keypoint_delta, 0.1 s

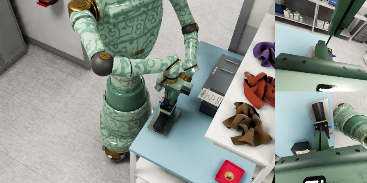R 152 1098 876, 0 100 0, -88 0 47, 3. L 174 1148 877, -47 29 -83, -88 -5 48, 0. Base. Camera 1296, 1 77 63, 100 -1 0

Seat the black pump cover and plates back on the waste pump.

R500500500496500502504500498 L500500500496500502504500498 B500500500
